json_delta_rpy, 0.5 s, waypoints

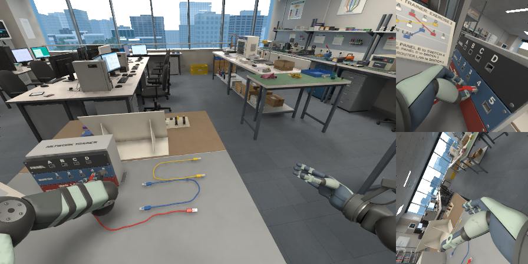R 436 -360 1177, 66 74 17, 72 -55 -42, 81, tips 13 -10 103, 18 89 104, 3 90 105, -11 90 102. L 697 323 999, 95 2 -32, 2 -100 1, 2, tips 11 -30 104, 13 -52 105, 5 -38 53, -8 -36 46. Base. Camera 141 -17 1516, 84 -15 -52, -17 -99 0

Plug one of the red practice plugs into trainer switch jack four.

{"right": {"position": {"x": 0.3, "y": -0.6, "z": -0.3}}, "left": {"position": {"x": 1.7, "y": -0.8, "z": 0.8}, "rotation": {"roll": 0.9, "pitch": -12.7, "yaw": -0.8}, "grip": 0.00, "thumb": {"thumb_x": 2.3, "thumb_y": -8.7, "thumb_z": -2.5}, "index": {"index_x": 1.5, "index_y": 9.5, "index_z": -3.1}, "middle": {"middle_x": 0.0, "middle_y": 0.0, "middle_z": 0.1}, "ring": {"ring_x": 0.0, "ring_y": -0.1, "ring_z": 1.0}}, "base": {"forward": -0.3, "left": -0.9, "turn_left": 0.0}}
